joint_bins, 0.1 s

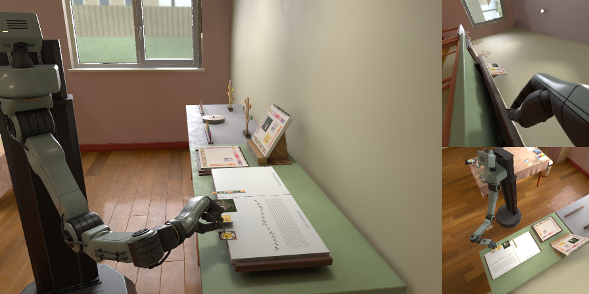R joints -24 41 74 89 -92 -92, 536 485 36, -10 82 -57, -60 41 69, 0, tips 20 48 148, 22 64 149, 8 54 76, -13 51 68. Torso joints 371. Base. Camera 1277 164 559, -86 38 -34, 40 92 1

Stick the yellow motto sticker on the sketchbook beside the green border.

127 130 126 128 123 116 1 128 128 128 128 128 128 128 128 128 128 128 128 128 128 128 128
